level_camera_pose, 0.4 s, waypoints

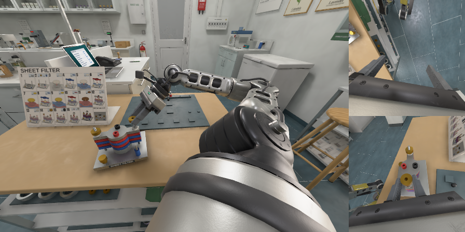R -146 258 338, -69 64 -35, -45 0 89, 29. L -429 39 -113, 0 100 0, -47 0 -88, 110. Base. Head -62 36. Camera 1210, 0 59 81, 100 0 0
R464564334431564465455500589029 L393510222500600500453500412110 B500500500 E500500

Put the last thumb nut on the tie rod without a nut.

R464570334432564466455500589000
